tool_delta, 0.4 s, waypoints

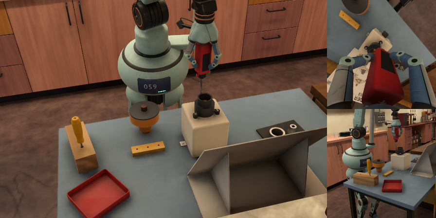R 113 575 994, 0 100 1, 92 -1 40, 41, tips 0 -26 145, 25 15 146, -26 15 146. Base. Camera 886, -2 61 79, 100 3 0

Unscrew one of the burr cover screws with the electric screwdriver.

R500499508500500500485t500526486i464483477m537480476 B500500500
